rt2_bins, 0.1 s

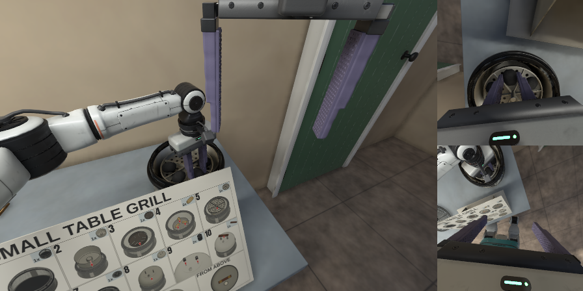R 372 -36 418, 0 0 -100, 0 -100 0, 128. L 555 120 104, 0 0 -100, -74 68 0, 37. Base. Camera 156 9 553, 77 8 -64, 10 -99 0

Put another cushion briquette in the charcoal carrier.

0 128 128 128 128 128 128 0 128 128 128 128 128 128 151 128 128 128
